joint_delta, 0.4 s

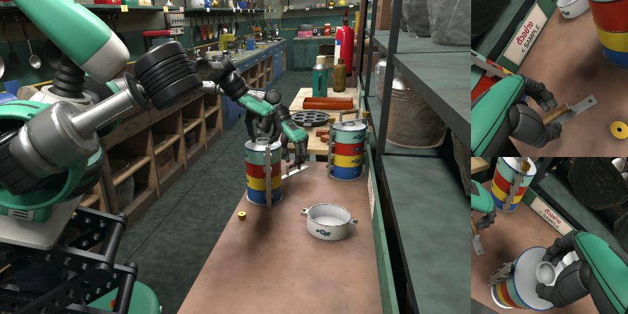R joints 139 2 -105 81 81 -86 98, 608 81 189, 0 -1 -100, 94 -35 0, 34, tips 15 21 124, 24 70 125, 6 71 125, -10 43 56, -22 42 51. L joints -63 144 69 53 134 -53 -56, 736 222 47, 0 1 -100, -54 84 1, 25, tips 15 -26 124, 24 -66 125, 7 -67 125, -10 -40 66, -21 -39 60. Torso joints 67. Base. Camera 434 -803 507, 10 92 -38, 99 -13 -6

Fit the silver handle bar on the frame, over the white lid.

R500500500500500500500485t502524493i498488497m500488496r500500500l500500500 L490503502495501506494489t500496500i500508500m500508500r500500500l499500500 B500500500
